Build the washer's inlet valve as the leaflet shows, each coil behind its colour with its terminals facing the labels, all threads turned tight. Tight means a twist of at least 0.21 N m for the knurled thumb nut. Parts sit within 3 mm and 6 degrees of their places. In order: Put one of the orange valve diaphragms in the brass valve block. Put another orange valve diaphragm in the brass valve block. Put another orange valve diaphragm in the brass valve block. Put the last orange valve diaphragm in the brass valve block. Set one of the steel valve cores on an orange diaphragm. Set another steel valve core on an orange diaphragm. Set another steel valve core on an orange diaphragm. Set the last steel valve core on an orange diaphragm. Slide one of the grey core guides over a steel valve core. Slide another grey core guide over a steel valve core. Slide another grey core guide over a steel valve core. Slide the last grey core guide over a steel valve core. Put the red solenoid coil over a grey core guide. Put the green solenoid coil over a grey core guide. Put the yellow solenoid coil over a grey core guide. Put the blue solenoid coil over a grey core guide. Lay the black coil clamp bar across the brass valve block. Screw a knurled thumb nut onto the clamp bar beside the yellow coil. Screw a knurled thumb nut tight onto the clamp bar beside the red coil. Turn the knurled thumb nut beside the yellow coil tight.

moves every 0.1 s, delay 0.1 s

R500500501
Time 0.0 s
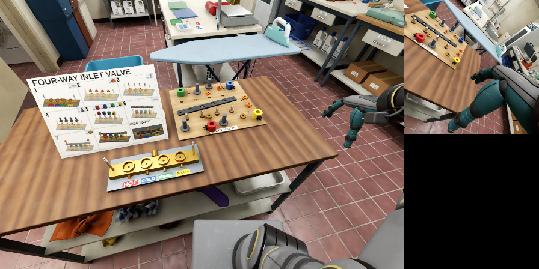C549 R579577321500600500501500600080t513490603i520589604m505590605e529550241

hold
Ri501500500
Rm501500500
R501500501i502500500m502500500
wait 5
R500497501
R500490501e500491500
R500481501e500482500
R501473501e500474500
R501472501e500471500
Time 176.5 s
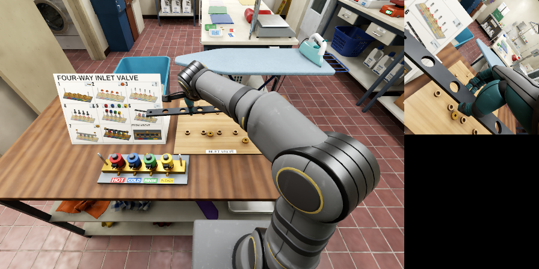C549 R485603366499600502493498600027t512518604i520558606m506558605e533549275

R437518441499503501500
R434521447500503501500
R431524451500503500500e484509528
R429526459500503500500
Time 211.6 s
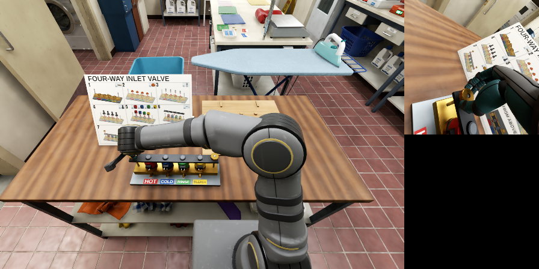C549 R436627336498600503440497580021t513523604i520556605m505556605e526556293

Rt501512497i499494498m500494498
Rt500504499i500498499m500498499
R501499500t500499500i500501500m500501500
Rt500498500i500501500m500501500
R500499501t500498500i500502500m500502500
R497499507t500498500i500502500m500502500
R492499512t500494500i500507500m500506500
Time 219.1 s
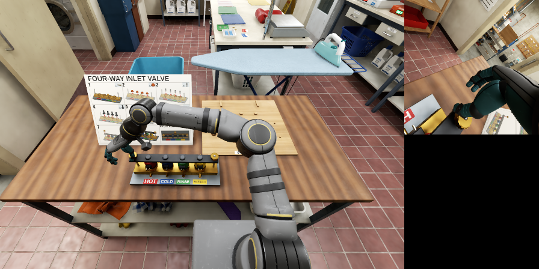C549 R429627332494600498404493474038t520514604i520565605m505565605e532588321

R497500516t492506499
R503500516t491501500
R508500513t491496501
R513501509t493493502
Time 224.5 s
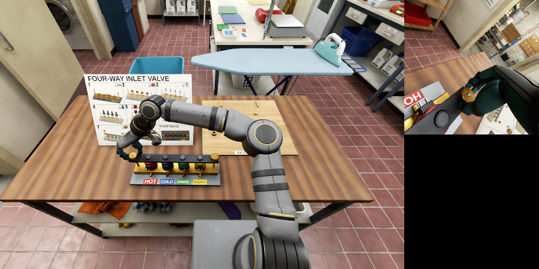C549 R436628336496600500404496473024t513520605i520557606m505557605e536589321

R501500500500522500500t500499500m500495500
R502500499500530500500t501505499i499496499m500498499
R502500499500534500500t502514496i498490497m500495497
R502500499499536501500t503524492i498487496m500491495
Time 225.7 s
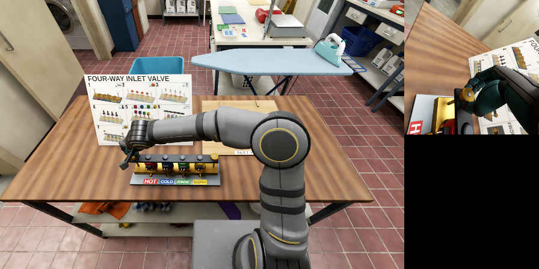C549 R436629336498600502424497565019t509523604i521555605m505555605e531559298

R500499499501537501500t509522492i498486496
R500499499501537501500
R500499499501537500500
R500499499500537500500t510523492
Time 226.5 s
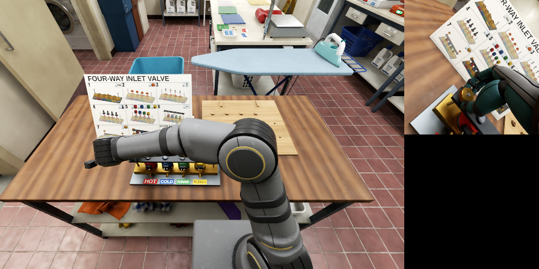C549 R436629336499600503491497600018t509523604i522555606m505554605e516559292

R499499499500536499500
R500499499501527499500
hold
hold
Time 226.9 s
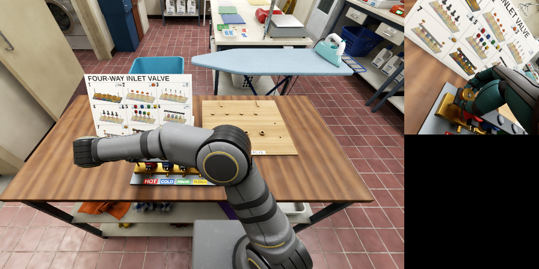C549 R436629336501600504525496597019t512523604i521554605m505555605e507564293

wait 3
Rt504512497i498493498m500494498
R502498500t501500500i500499500m500499500
Rt500499500i500501500m500501500
R502499500499498500500t500498500i500501500m500501500
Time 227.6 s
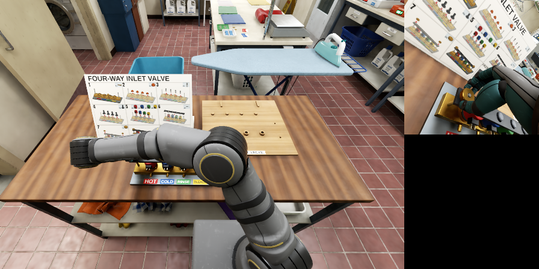C549 R436628336502600504529496596021t512522604i521556606m505556606e506565293

R501499500499485500500t500498500i500502500m500502500
R501500500500469501500t500498500i500502500m500503500e526485499
R501500500500456501500t501494500i499508499m500507499
R502500500500449500500i499507499m500505499
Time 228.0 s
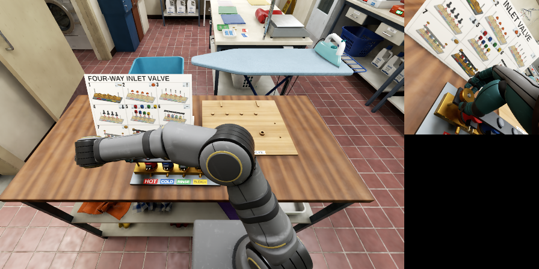C549 R436628336501600504512496599026t512519604i521558606m505559606e509563293

R501500500500447500500i499505500
R501499500500449500500t500499500
R501499500500462501500
R501499500500477501500i500499500
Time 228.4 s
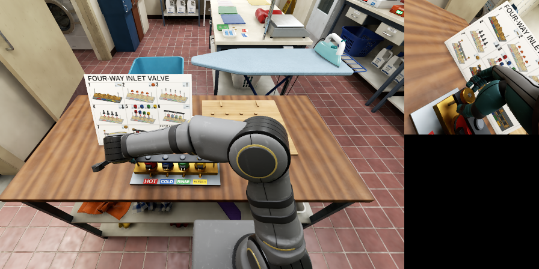C549 R436629336499600503459497591036t513515604i520564606m505563605e520557292

R501499500
hold
hold
R501499501500500500500
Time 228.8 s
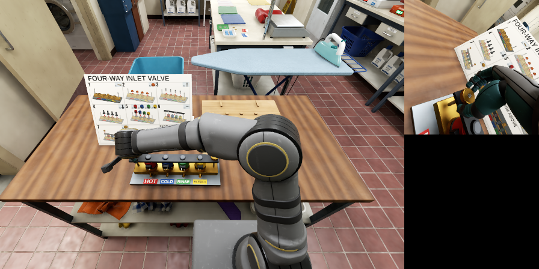C549 R436628336498600503447496584035t513515604i520564606m505563605e524556292

Rt500503500i500496500m500498500
R501500501t500505500i500494500m500496500
R502500502
Rt500504500i500494500m500496500
Rt500504500i500494500m500496500
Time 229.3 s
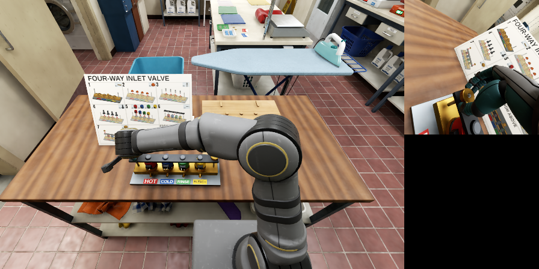C549 R436628336498600503447496584027t513519604i520558606m505560605e524556292

Rt500499500i500494500m500496500
R501500501500502500500i500499499m501496500
R501500501500508500500m501496500
R501500500500516500500i499500499m500498500
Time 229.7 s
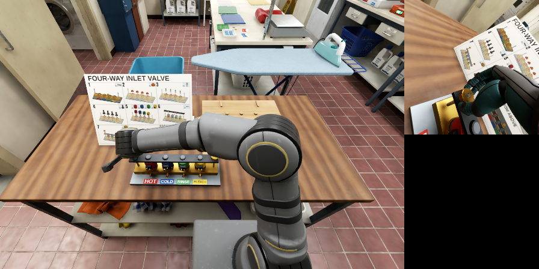C549 R436628336498600503447496585024t513519605i521555606m505556605e524556292

R501499500500522500500t500510498i499493499m500497499
R501499499500526500500t501519496i498488498m499493497
R501499499500527500500t502522494i498487497m499491496
R501499500500527500500t502516496i498489497m499493497e482508505
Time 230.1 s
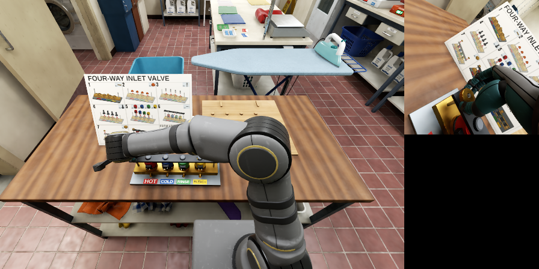C549 R436628336499600503467496594020t512521604i521554606m505555605e520557291

R501499500500527500500t504516495i498488496m500492496
R502499500500527500500t506519494i498487496m500490496
R502499500500527500500t507521493i497486495m500489496
R502499500500527500500t509523492m499488495
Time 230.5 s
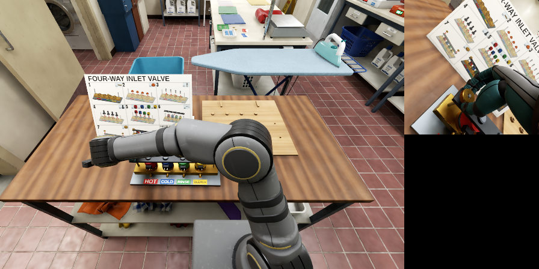C549 R436629336500600503495497600019t508522604i522553606m505555605e515560292

R502499500500527500500t510523492i496486495
R502499500500526500500t511523492
R501499500500520500500
Rt512523492i496485494m500491496
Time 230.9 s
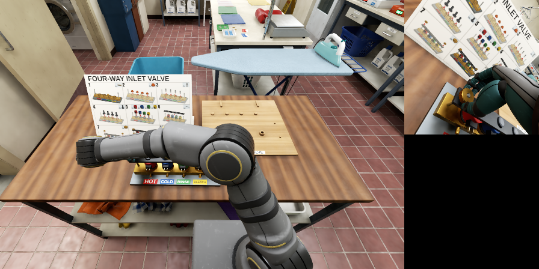C549 R436629336501600503522497597017t507523604i521553606m504553604e508563293

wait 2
Rt514523492i497484494m500492497
hold
Rt512518495i497488496m500494498
Rt504506499i498496499m500498499
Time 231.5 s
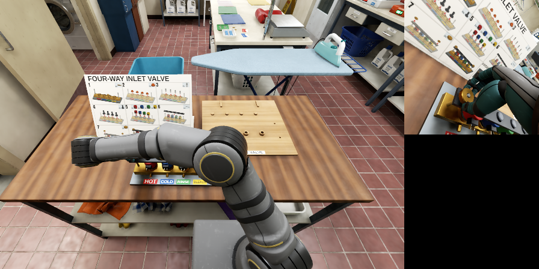C549 R436629336501600503529496596018t507523604i521553606m504553604e506565294

R499498500t500499500i499501500m500501500
Rt500499500i500501500m500501500
R500498500500497500500t501498500i500502500m500501500
R501499500500484500500t501498500i500502500m500502500
R501500500500469500500t502495500i499507499m500505500
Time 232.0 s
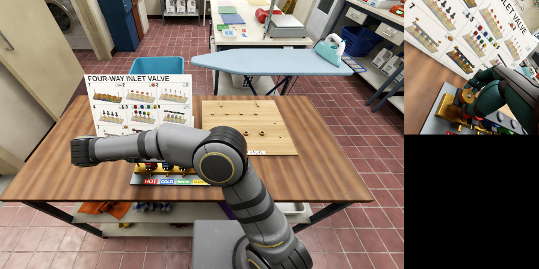C549 R436629336501600503528496596023t506520604i521556606m504555605e506565294

R501500500500456500500t505492500i499508499m501510500e536479496
R502500500500449500500t505495501m501509500
R502500500500447500500t504498501i500503500m501504500
R502499500500449500500
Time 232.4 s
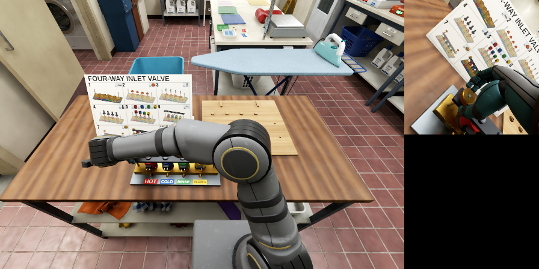C549 R436629336500600504485496599037t510514604i520564605m505565605e514560292

R501499500500462501500t502501500
hold
hold
hold
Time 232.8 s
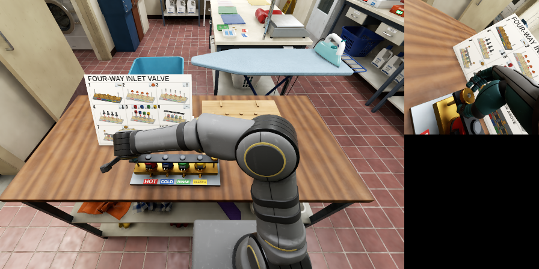C549 R436629336498600503448496586036t512515604i520564605m505564605e523556292

hold
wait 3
Rt500505500i500495500m500496500
R502500501
Ri500495500m500496500
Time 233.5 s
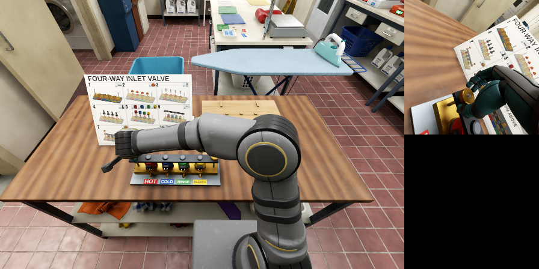C549 R436629336498600503447496585035t513515604i520563605m505563605e524556292

Rt500504500i500495500m500496500
Rt500504500i500495500m500496500
R501499500500501499500t500499500i500495500m500496500
R501499500500507499500i500499500m500496500
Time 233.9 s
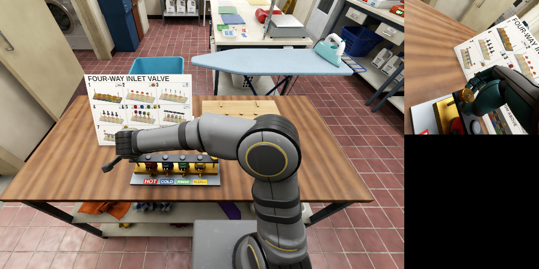C549 R436629336498600503447496585025t513520605i520557605m505558605e524556292

R501500500500515500500m500496501
R501500500500522500500t500505499i499497499m500499499
R501500500500525500500t501514497i499492498m500495498
R501499500500527500500t502523493i498488496m500491495
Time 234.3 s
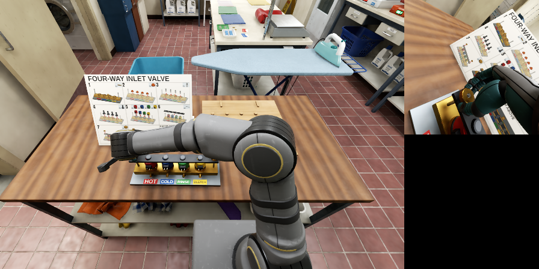C549 R436629336499600503457497590024t513519604i520556606m505556606e522557291

R501499500500527500500e483509504
R501499500500527500500t503520494i498488496m499490496
R502499500500527500500t505522493i498488496m499489496
R502499500500527500500i498487496
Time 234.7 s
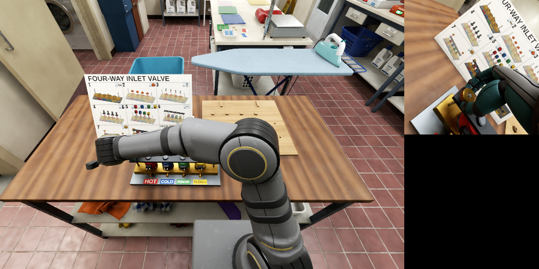C549 R436629336500600503484497599020t509522604i521554605m506555605e516559292

R502499500500527500500t508523492i497488496
R502499500500527500500t510522492
R502499500500526500500
R502499500500520500500
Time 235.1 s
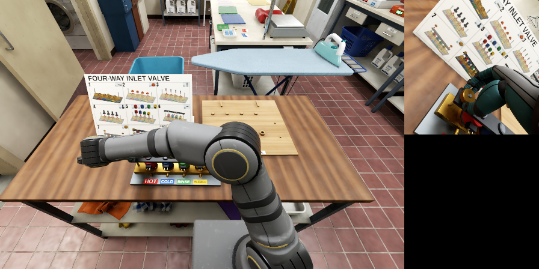C549 R436629336500600503512497599019t506523603i521553605m505556605e510562293

Rt512522493i497486496
R500499500
Rt514522492i497486495
hold
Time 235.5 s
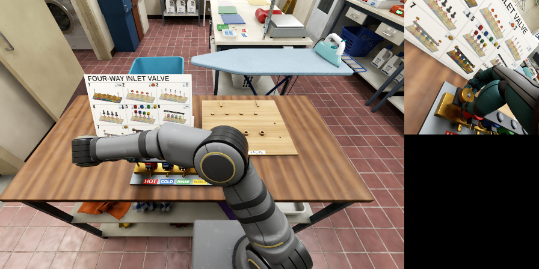C549 R436629336501600503528497596018t507523603i521554606m505554605e506565293

hold
R500498500t508512497i498493498m500495498
Rt499500500i500500501m500499500
Rt500499500i500501500m500501500
Rt501498500i500501500m500502500
Rt501498500i500502500m500502500
Rt501497500i500503500m500502500
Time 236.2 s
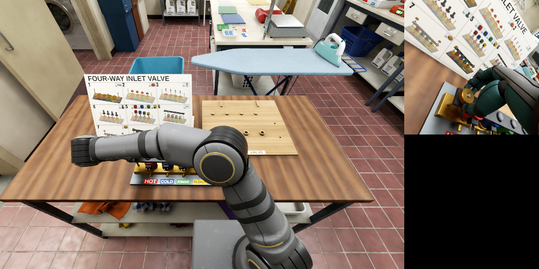C549 R436628336501600503529497596022t505521604i521556606m505556605e506565293

Rt503492500i500509499m500509499
Rt505488500i499513499m500516499
Rt505490501m500512500
Ri499506500m500506501
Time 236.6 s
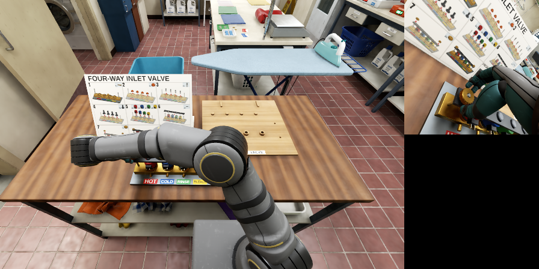C549 R436628336501600503529497596036t508515604i521564605m505564605e506565293

Rt502498501
R501498500
R503491500500497500500
R505483500500492500500t501500500
R511480501500481500500
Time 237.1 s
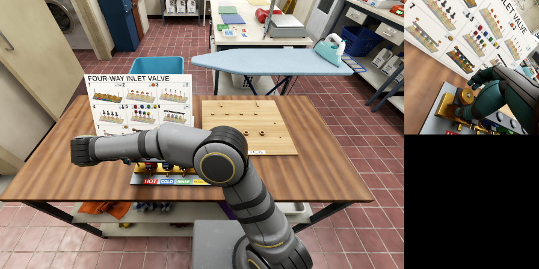C549 R436628336501600503528497596048t512509605i520570605m505570606e506565293

R516482501500470500500
R521486501500461500500e548470482
R524490500500456500500
R525493500500454500500
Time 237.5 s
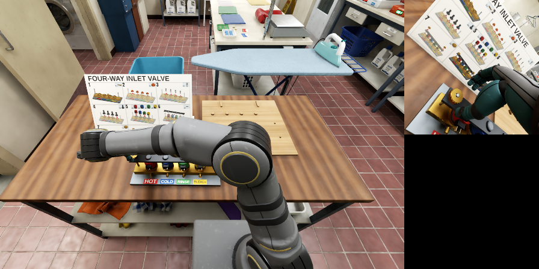C549 R440622336500600503504497600048t513509605i520570605m505570606e516558290

R526495500500453500500
R526495500500453500500
R526496501500453501500e534490478
R525497502501453501500e540498500
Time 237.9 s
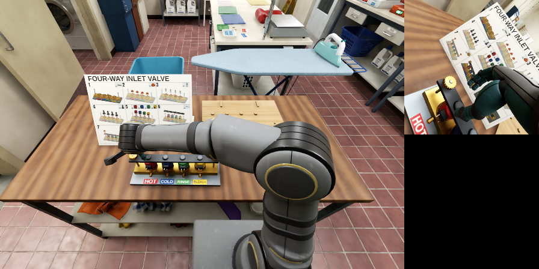C549 R447621336499600502456498590048t513509605i520570605m505570606e529550280

R525497503501453501500
R525496503501454502500
R525496503501456502500
R521500503500464502500
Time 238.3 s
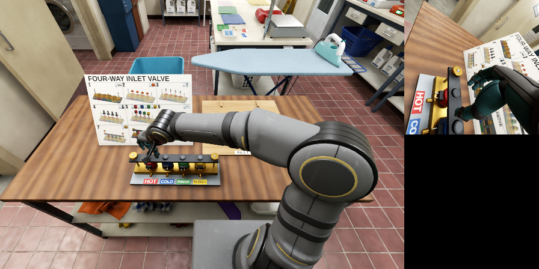C549 R454621336498600501419498558048t513509605i520570605m505570606e542551284

R516505502500473501500
R510507502500484500500
R505505501
hold
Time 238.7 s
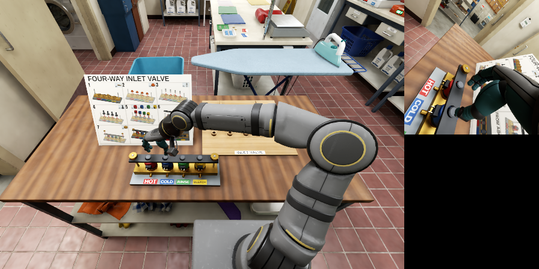C549 R459622336496600501404496528048t513509605i520570605m505570606e556561296

R501501500500499500500
hold
hold
B500499500
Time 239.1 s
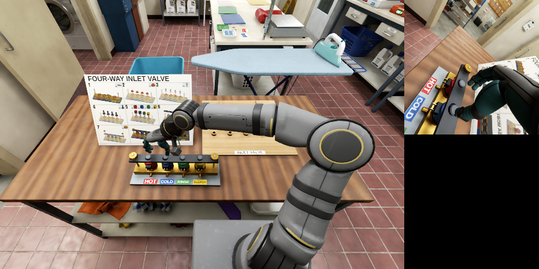C549 R460622336496600501403496526048t513509605i520570605m505570606e556562297

B500492500
B500480501
B500464501
B500451502
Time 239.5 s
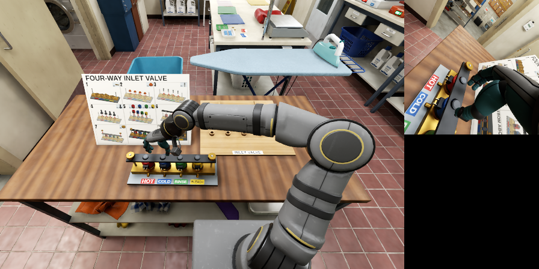C549 R460622336497600501403497526048t513509605i520570605m505570606e556562297

B500441502
B501437503
B501436502
B500439502
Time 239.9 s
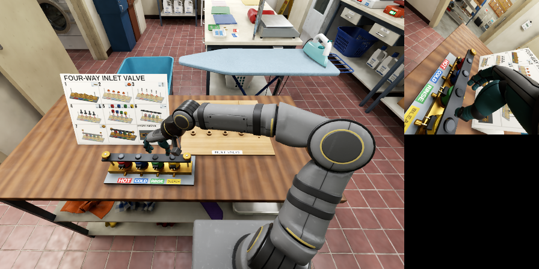C549 R460622336496600501403496526048t513509605i520570605m505570606e553562297

B500446502
R500499500 B500457502
B500471501
B500486501
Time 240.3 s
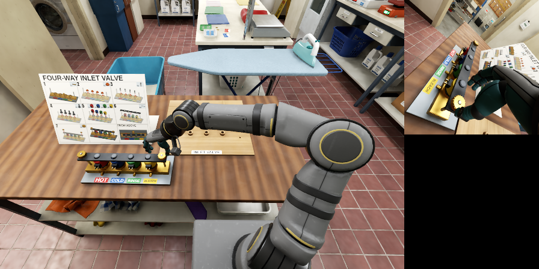C549 R459622336496600501403496526048t513509605i520570605m505570606e554562297

hold
hold
hold
hold
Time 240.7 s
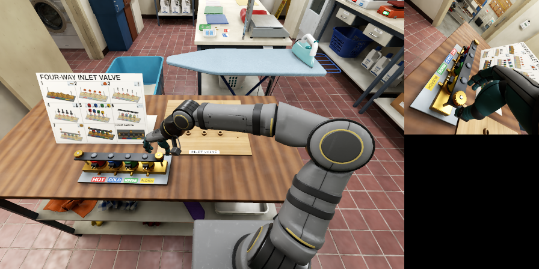C549 R460622336496600501403496526048t513509605i520570605m505570606e557562297

R500507501t500502500i500498500m500497500
R498515501500501500500t500504500i500495500m500495500
R497519501m500495500
R498517500t500505500i500495500m500494500
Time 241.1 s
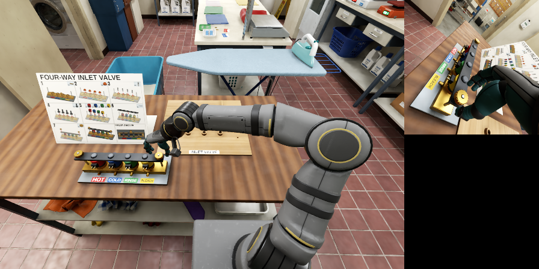C549 R459625336496600501404496526043t513511605i520567605m505567606e556562298

R500512500t500504500i500495500m500494500
Rt500504500i500495500m500494500
Rt500504500i500495500m500494500
R500500500t500504500i500495500m500494500
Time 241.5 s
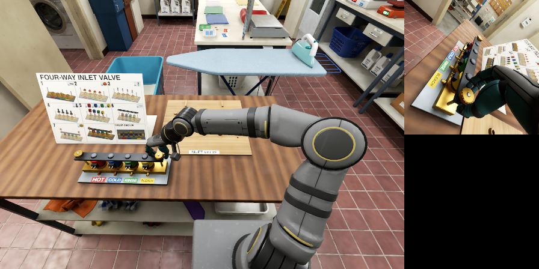C549 R459629336497600501404496527032t513515605i520561605m505560606e555562298

Rt500505500i500495500m500494500
Rt500505500i500495500m500497500
Rt500505500i500495500m500500499
Rt500501500i500499500m500498499
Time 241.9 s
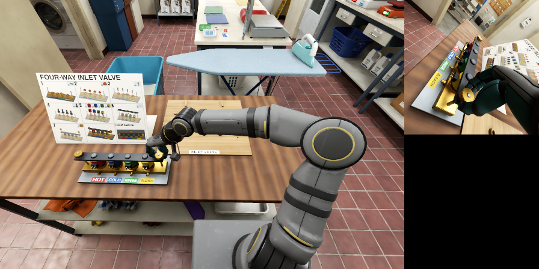C549 R459629336497600501404496527023t513520605i520556606m505556606e555562299

Rt500509498i499495499m500493498
R501500500500502500500t501518494i499491497m500489496
R501500500500511500500t502525491i498487495m500486494
R501500500500522500500
R501499499500531500500i498487496m499486495
R501499499500535500500t505524491m499486494
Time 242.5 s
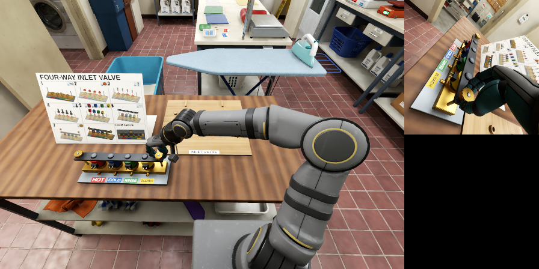C549 R459629336497600501406496534020t511522604i520555605m506555605e552559295

R501500499500537500500
R501500500500537500500
R501500499500537500500
R501499499500537500500t509523492m498485494
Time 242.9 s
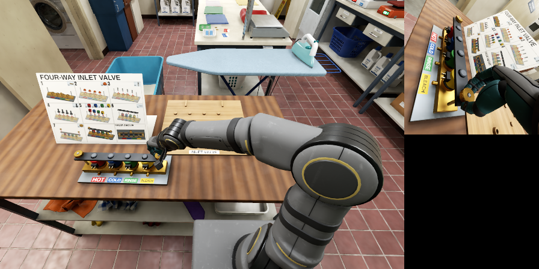C549 R459629336498600502425497566019t509523604i520555605m506555606e539549278

R501499499500538500500
R501499499500538500500
R501499500501538500500t511523492i498487496m500486494
R500499500502538500500
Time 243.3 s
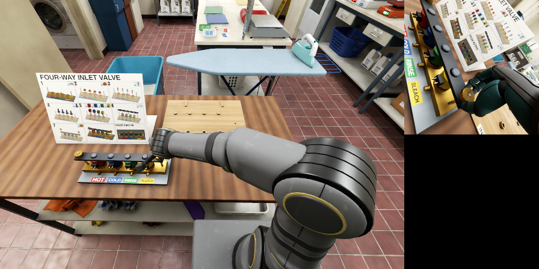C549 R459629336499600502456498590019t509523604i520555605m504554606e531548272

R500499500502538500500
R499499499501538500500
R499499499501538500500
R499499500500538500500e482515532
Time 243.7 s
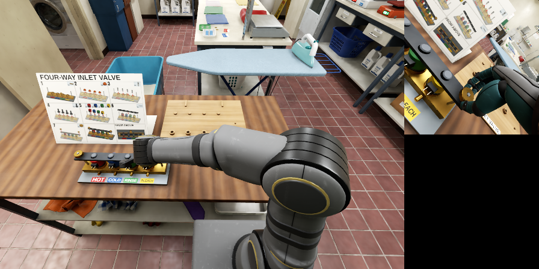C549 R459629336499600503494497600019t510523604i521555605m505553605e528550278

R499499500500538500500t510524491i497486495
R499499500500538499500
R501499499500537499500
R501499499500537499500
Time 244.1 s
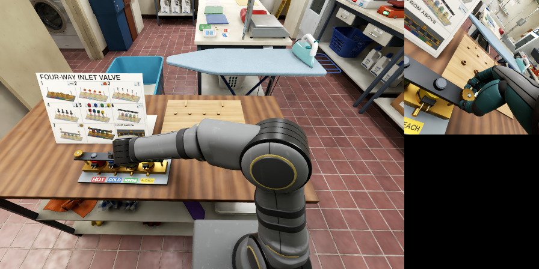C549 R459628336500600503533497594019t513522604i521554605m505554606e523554287

R501499499500537500500
R500499500500538500500
R500499500500538500500
R500499500500536499500
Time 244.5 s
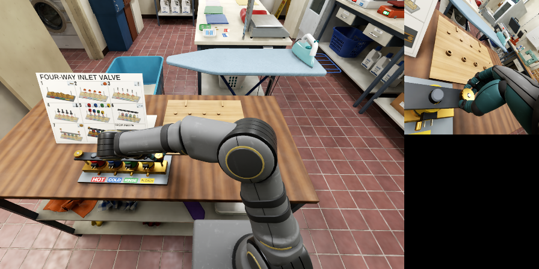C549 R459628336502600503566497575019t514522604i521554605m505554606e515560293

R501499499500527499500
hold
hold
hold
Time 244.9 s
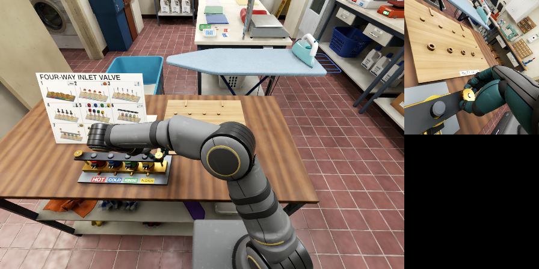C549 R459628336503600502586496551019t512523604i521554605m505555606e509565296

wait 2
Rt505512497i498494498m500492497
R501498499t500499500i500499500m500499500
Ri500501500m500501500
R501498500500498500500t500498500i500501500m500501500
